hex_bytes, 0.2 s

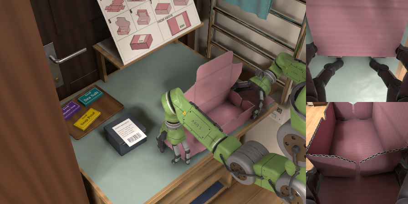R 307 1104 1082, -76 35 -54, -58 1 82, 126, tips 18 -80 139, 18 73 144, -18 74 144, -18 -72 146. L 28 1122 862, -4 100 -4, 62 -1 -78, 115, tips 18 66 147, 18 -65 147, -18 -32 149, -18 31 149. Base. Camera 1140, -3 71 71, 100 4 0

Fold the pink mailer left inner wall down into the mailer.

7FB7FE8208067957F60898008008008008008008008008008008008008247FA76A80080080033480B83580C8007C880A8008068098007F7805800800800
